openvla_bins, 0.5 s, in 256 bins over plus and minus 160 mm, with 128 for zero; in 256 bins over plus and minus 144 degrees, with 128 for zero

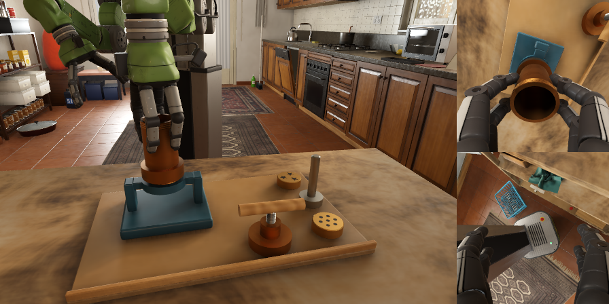R -363 -178 857, 47 83 30, -69 56 -46, 126, tips 18 -74 147, 18 74 147, -18 74 147, -18 -74 147. L -116 -24 492, 0 92 39, 47 35 -81, 42, tips 19 31 146, 18 -27 147, -18 -24 146, -18 27 146. Base. Camera 328, 0 -92 -39

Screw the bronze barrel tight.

128 128 128 128 128 128 255 128 128 128 128 128 128 128 128 128 128 128 128 128 128 127 128 139 133 51 128 121 125 128 137 122 128 137 122 128 120 122 128 128 128
